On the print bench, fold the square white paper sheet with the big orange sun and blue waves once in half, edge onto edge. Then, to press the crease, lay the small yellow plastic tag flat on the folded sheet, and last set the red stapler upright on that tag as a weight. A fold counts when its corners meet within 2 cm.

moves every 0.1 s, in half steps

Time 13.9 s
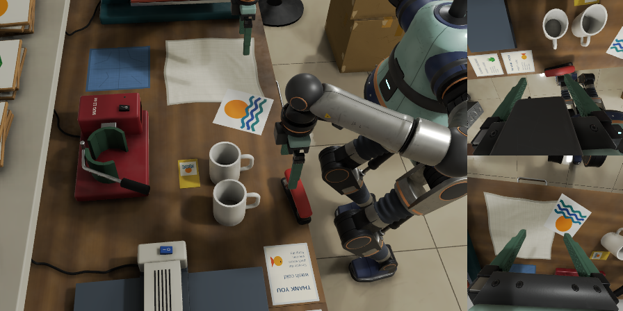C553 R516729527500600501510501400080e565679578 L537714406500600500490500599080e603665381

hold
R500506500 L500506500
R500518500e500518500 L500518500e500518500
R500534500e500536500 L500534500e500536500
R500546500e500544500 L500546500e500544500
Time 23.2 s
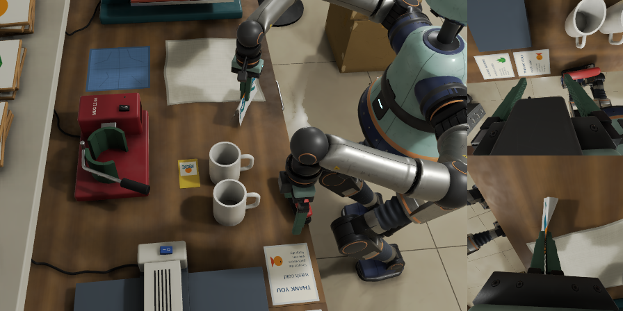C553 R518761503499600500405499531002e560699561 L539727387500600500490500599080e608686378

hold
R500500500
hold
R500498500502510505500
R497492501506528517500
R497490501511544526500
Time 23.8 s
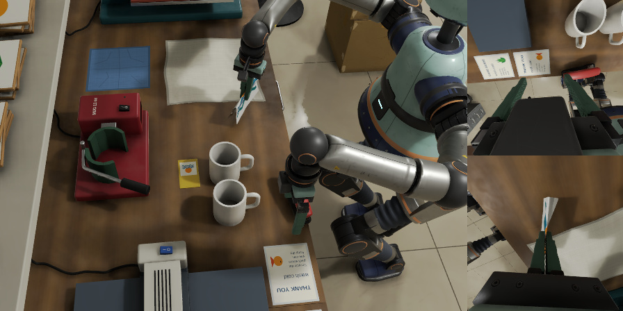C553 R517760503493600503409493540002e561697561 L539728387500600500490500599080e608686378

R499496502516548526500e507466477
R500500500520550525500
R502502501521550523500
R504504501524550522500
R505506504524552520500
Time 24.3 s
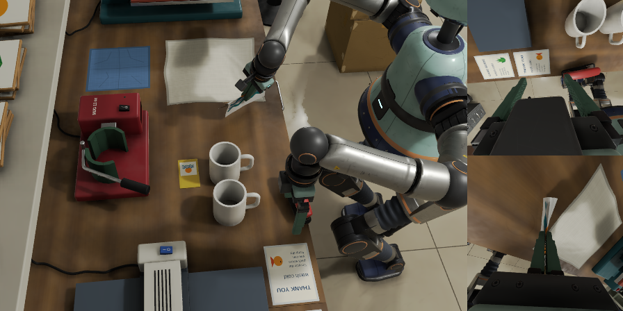C553 R518760504477592532445461574002e562691550 L539727387500600500490500599080e608686378

R507508505526550517500
R509510506529550514500
R509512504530550512500
R509514504529548509500
R510518497524538505500
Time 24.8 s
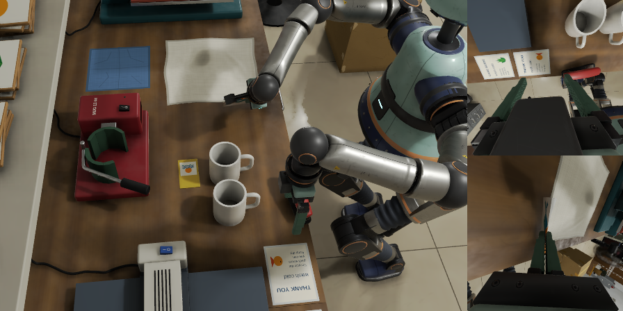C553 R520762505487579561483438577002e563698528 L539728387500600500490500599080e608686378

R507520488514522503500
R505522481506508502500
R502524477
R502520479492500499514
R501510487477500498500
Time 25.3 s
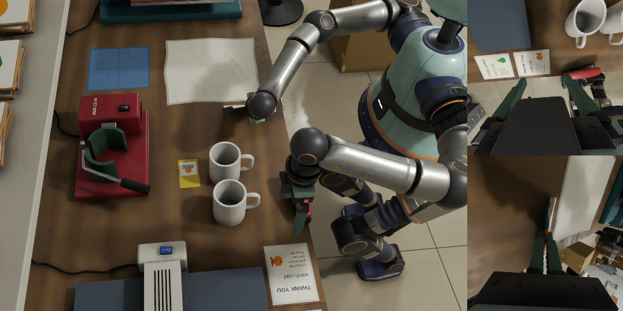C553 R521768500493577563492436577009e565706518 L539728386500600500490500599080e608686378

R500502496463500496528
R499500497455500495500
R500502496453500494526
R500502494453500494500
R501500492455500495524
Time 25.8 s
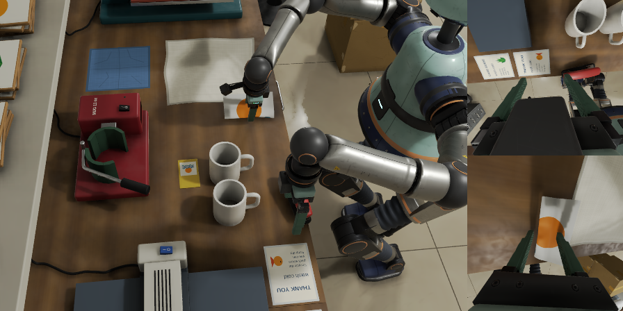C553 R521769499497595530489470595048e560699541 L539728387500600500490500599080e608686378

R501498492458500497500
R500498494467500498523
R500500494474500496500
R500498494482500497500
R501492498492500499500
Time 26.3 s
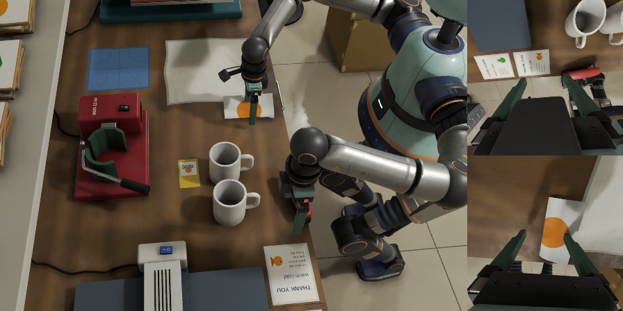C553 R521768497500600500489500599080e559700556 L539728387500600500490500599080e608686378

R500472500
R500442500
R500430496500488500500
R501440486500466500500
R502462477500448500500
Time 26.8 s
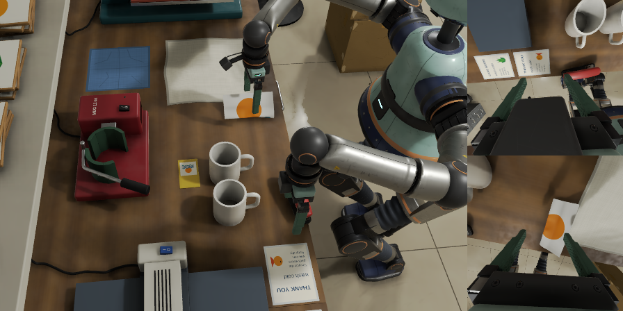C553 R522755495500600500477500597080e561695555 L539727387500600500490500599080e608686378

R503484475500434500500
R502500477500426500500
R502506477500424500500
R502508479502424501500e499504480
R501508481500424500500
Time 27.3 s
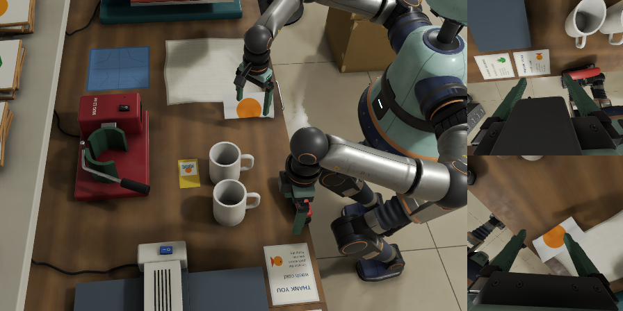C553 R522754489500600501417500555080e560697549 L539727387500600500490500599080e608685378

R502510484500424500500
R501516486499424502500
R502518490499428502500
R501518498500436500500
R499516502500454500500
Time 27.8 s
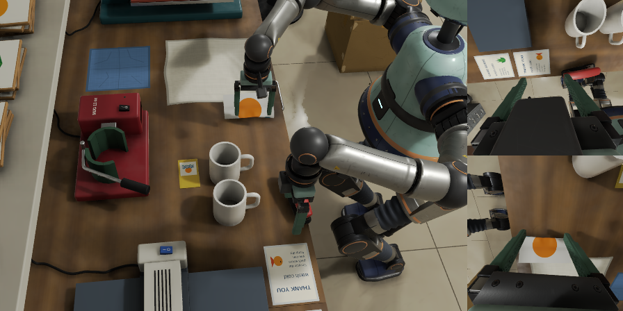C553 R523758486500600500400500493080e559700547 L539728387500600500490500599080e608685378

hold
R499500502500496500500
hold
R500500500
R500510511500502500500
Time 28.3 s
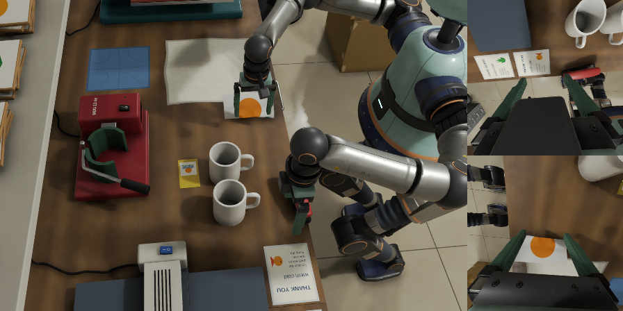C553 R523759487500600500401500489080e559701548 L539728387500600500490500599080e608686378

R499530534500504500500
R498542544500506500500
R499546536
R499540523500502500500
R498534516
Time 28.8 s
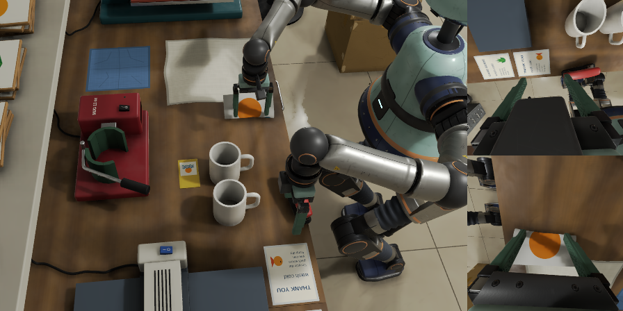C553 R522770495500600500400500492080e558705556 L539728387500600500490500599080e608686378

R499530514
R499528513
R498520510
hold
R500496500
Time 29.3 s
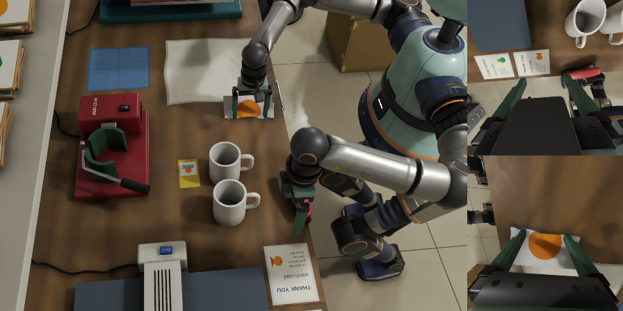C553 R522774498500600500400500492080e558708559 L539728387500600500490500599080e608685378

R501480498
R500460494
R500446489
R501448487
R500454489
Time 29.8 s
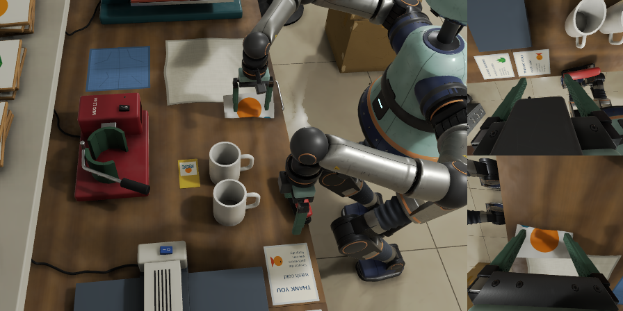C553 R522763496500600500400500492080e559703557 L539728387500600500490500599080e608686378

R500468494
R501484496
hold
hold
hold
R514522514499502502500
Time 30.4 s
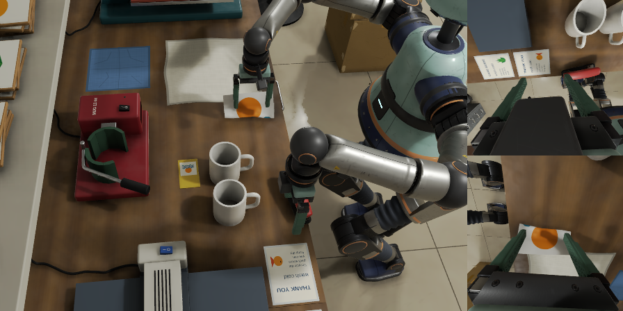C553 R522760495500600500400500492080e559701556 L539728387500600500490500599080e608685378

R525540525
R519546527500502500500e504508534
R508542523e503510525
R502536518
R499532513
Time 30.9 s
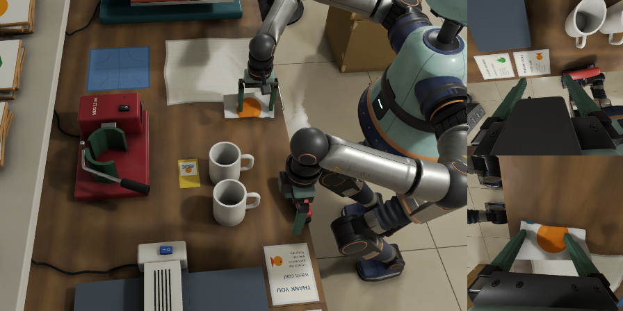C553 R526770501499600500400499494080e559705564 L539728386500600500490500599080e608686378

R499528508
R500522504
R499512502
R501508498
R502508490
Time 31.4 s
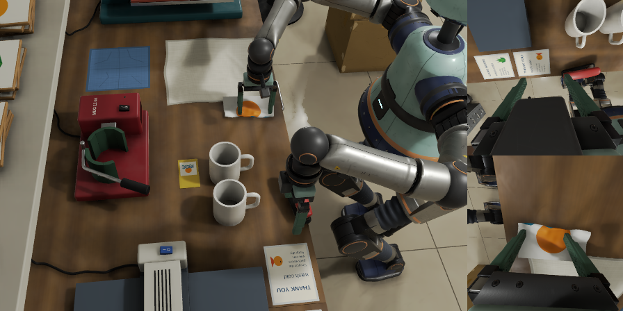C553 R526774502499600500400499494080e559707565 L539727387500600500490500599080e608686378

R502506477
R503506471
R502506473
R500506483
hold
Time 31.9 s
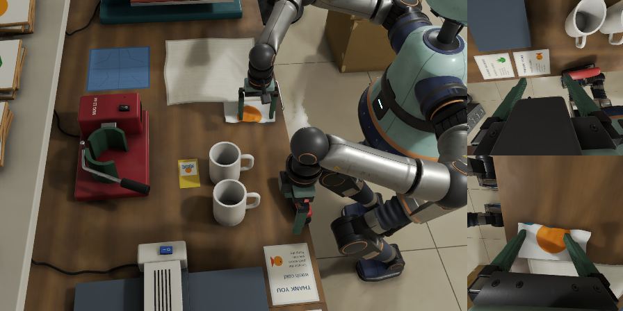C553 R526774497500600500400500493080e558707560 L539728387500600500490500599080e608686378

hold
hold
L509506532499502504500
L521514566499502508500
R501506498 L526518586498502510500
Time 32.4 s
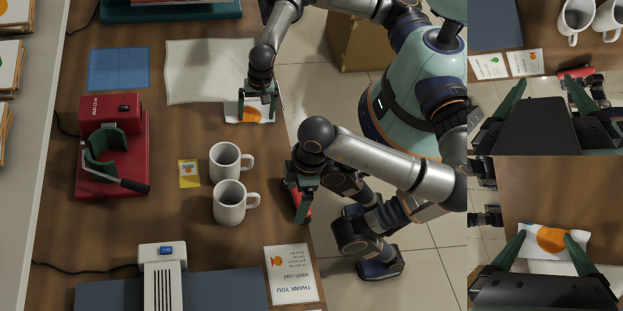C553 R526774496500600500400500494080e558707559 L542729396496600499491500600080e610686376

L525522594500502511500e516496493
L523524599500502511500e509492499
L523524599501502513460e500492504
L519524600501504513460e494490510
L516526601501504513460e484484518
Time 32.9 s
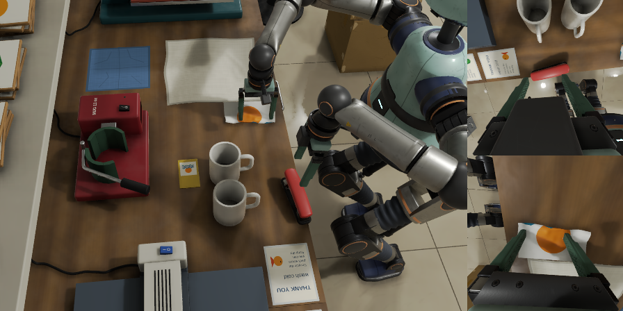C553 R526774496499600500400499494080e558707559 L548735420485599499493500600069e612684376

L514528600500504515460e477480525
L512528599500502515460
L512528601500502515460
L508528600500504515460
L507530602500504515467e456472562
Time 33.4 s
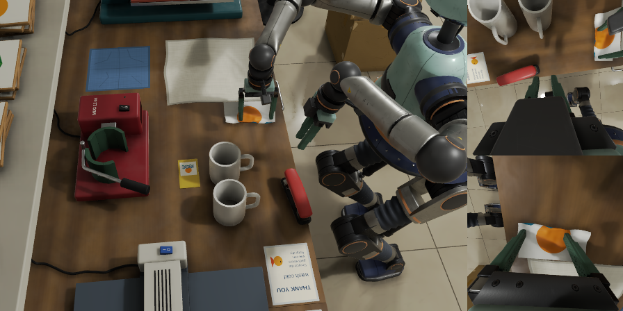C553 R526774496499600500400500493080e558707559 L551744451470595498496501600020e602678387

L505532601502504516500e456470573
L503532600502504516500
L502532600502504516500
L499534601502504518500
L495534599502504518500e462492608
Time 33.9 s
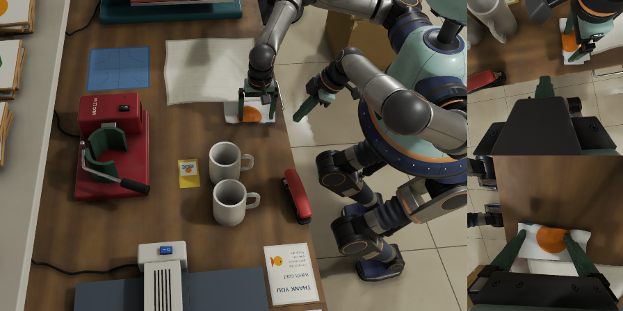C553 R526774496499600500400500493080e558707559 L552752476456590499499500600000e589672410

L491536600502504518500e469498612
L484538595501504520500e471510611
L475542591501504520500e475524608
L467544584503504520500e479532597
L458542563502504518500e484536573
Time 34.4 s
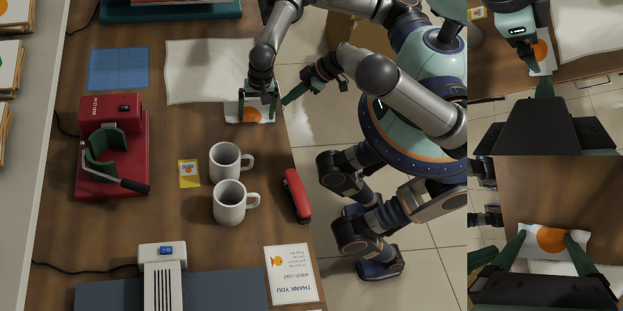C553 R526774496499600500400500493080e558707559 L546765503440580502503500600000e581676441

L455534538501502513500e487532544
L470518516502502507500e493518519
hold
hold
hold
hold
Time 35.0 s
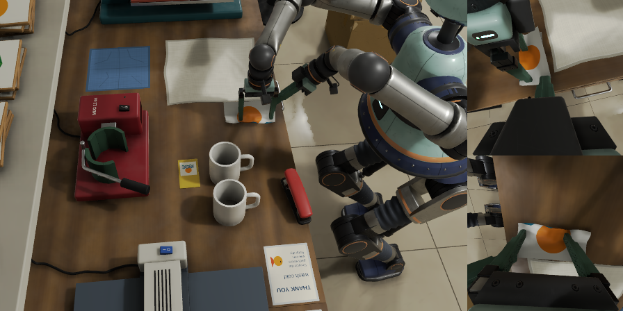C553 R526774496499600500400499493080e558707559 L541768507436577503504500600000e580680447

hold
L499512497
L498522495
L499524497
L498518499
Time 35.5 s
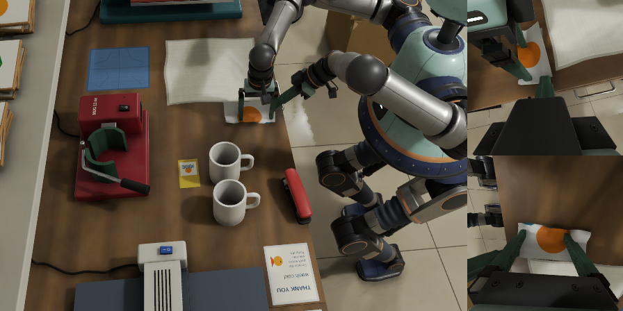C553 R526774496500600500400500493080e558707559 L540772506436577503504500600000e579682447

L498516499
L501514498e492516499
L500510500e493514497
Le496510500
hold
hold
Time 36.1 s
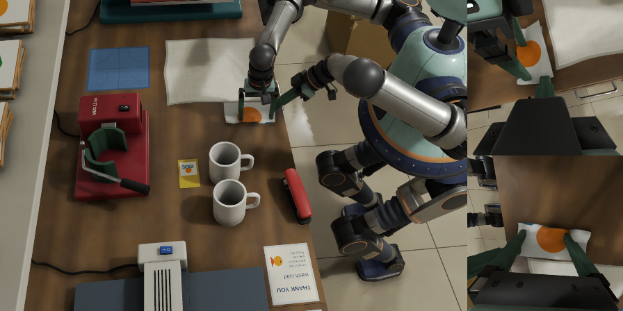C553 R526774496499600500400499493080e558707559 L540773506435576503504500600000e577685447

R499508497500504500500
R500506496500506500500
R500506494500508500500
R500506494499510502500
R500506494499512502500
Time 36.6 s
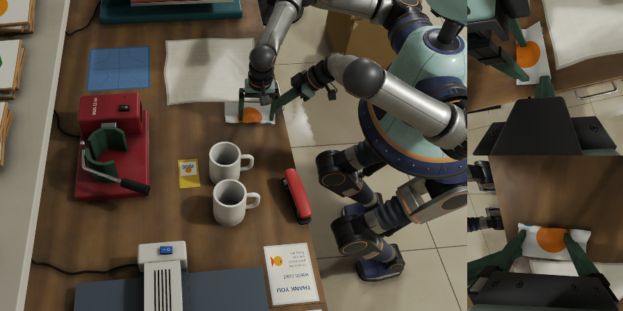C553 R526774496499600500400499499080e558707559 L540773506435576503504500600000e577685447

R500508494500512500500
R501508492500512500500
R500506494500510500500
R500506494498508499500
hold
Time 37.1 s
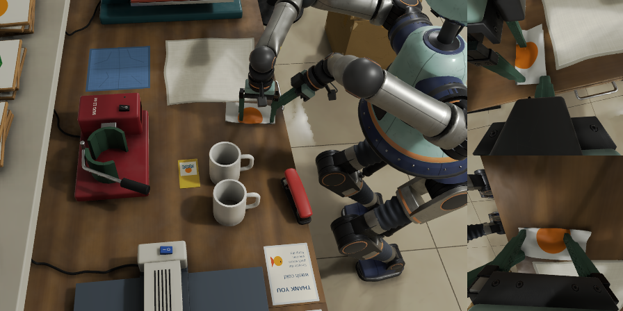C553 R527774494500600500400500508080e558707558 L540773506435576503504500600000e577685447

R499506497499502502500
hold
R499506497500502500500
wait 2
R499502497
R499498497
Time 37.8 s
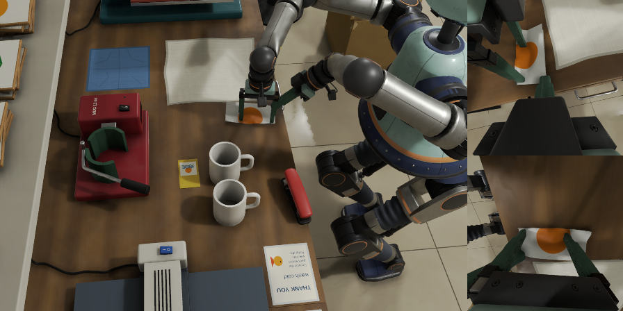C553 R527774494500600501400500509080e558707557 L540773506435576503504500600000e577685447

R498496493
R497496490
R498500488
R498502488
R497504490
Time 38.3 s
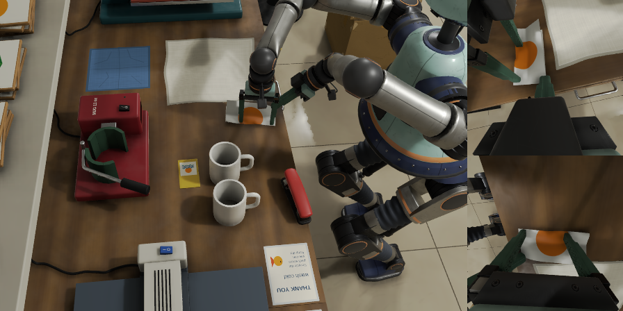C553 R527774492499600500400499509080e558707555 L540773506435576503504500600000e577685447

R498506493
R500510496
R499510497
R499510497
hold
